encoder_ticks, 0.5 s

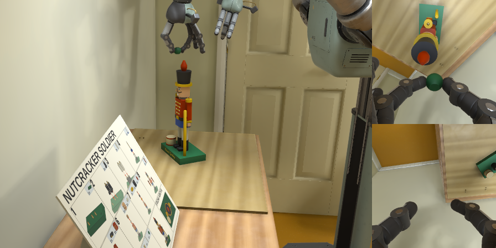R joints 150 37 -117 128 -73 30 98, 441 -179 386, 23 -5 -97, 20 98 0, 44, tips 0 -32 145, 23 103 129, 0 30 146, -23 102 130. L joints 131 15 -124 77 -66 44 -3, 624 94 373, 7 -15 -99, 91 40 1, 18, tips 0 19 144, 23 -78 145, 0 -16 146, -23 -78 145. Torso joints 773. Base. Camera 668 1479 590, -5 -95 -32, -100 5 2
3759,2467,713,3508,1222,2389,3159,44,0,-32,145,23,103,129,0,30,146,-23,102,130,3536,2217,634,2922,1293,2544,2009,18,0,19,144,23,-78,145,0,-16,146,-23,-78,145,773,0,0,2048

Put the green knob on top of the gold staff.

3757,2467,712,3508,1223,2387,3159,44,0,-31,145,23,103,129,0,30,146,-23,103,129,3508,2352,606,3051,1337,2483,1795,3,0,8,140,23,-78,145,0,1,139,-23,-78,145,774,0,0,2048
